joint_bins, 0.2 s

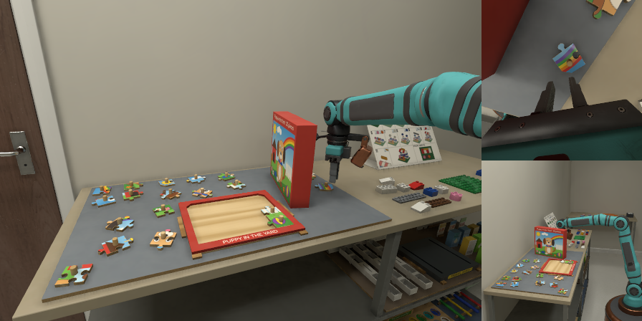R joints -9 12 89 -1 81 130, 762 99 66, -3 -3 -100, 86 -52 -1, 28. Camera -70 429 400, 95 0 -31, 0 -100 1

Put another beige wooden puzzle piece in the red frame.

125 138 115 122 139 150 66
